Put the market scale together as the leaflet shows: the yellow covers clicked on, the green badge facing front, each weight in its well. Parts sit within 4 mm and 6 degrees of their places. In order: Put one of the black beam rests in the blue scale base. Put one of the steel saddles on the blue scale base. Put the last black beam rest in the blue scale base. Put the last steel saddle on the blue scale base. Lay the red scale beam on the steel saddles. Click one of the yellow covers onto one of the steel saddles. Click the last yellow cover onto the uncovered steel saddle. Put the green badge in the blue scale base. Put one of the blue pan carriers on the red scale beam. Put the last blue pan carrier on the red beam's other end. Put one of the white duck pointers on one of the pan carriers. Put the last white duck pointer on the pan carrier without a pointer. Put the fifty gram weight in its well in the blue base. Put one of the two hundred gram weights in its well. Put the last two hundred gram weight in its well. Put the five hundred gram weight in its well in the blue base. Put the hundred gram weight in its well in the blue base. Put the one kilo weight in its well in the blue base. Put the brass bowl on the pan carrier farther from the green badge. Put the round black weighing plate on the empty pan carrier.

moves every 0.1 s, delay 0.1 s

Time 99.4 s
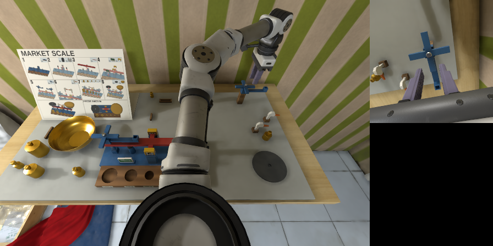C552 R577610397498600499499500600032e509555338 E500552

R499512500
R499524500
R499531500
R500526500500501500500
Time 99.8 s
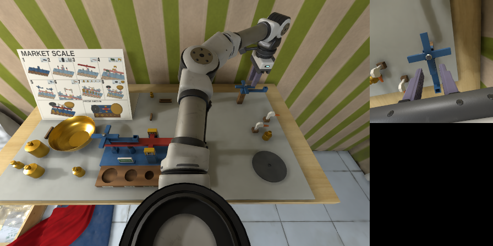C552 R577616397498600500498500600032e508558339 E500552

R500516500
hold
hold
R500500500500500500468
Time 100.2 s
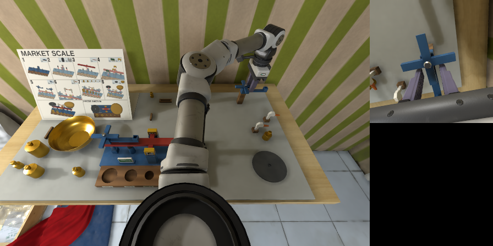C552 R577622397498600500499500600032e507560339 E500552

hold
hold
hold
hold
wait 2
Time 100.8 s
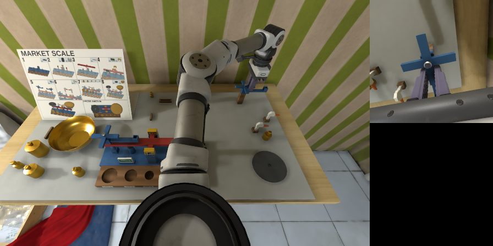C552 R577622397498600500499500600014e507560339 E500552

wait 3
R500490500
R500479500
R500470500
R500468499
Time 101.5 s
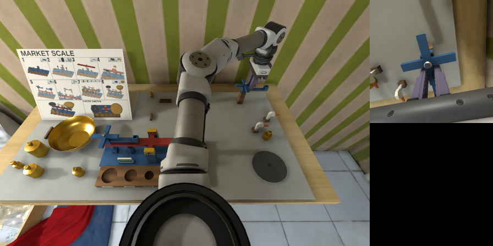C552 R576615397498600499499501600014e508557339 E500552

R500468499
R499469499
R496469496500503500500
R491469491500509500500
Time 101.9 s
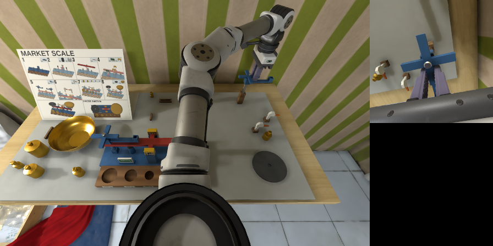C552 R576605396499600500499500600014e508551337 E500552

R478473479500520500500
R466480468500530501500
R459487461500539501500
R460491461499544500500
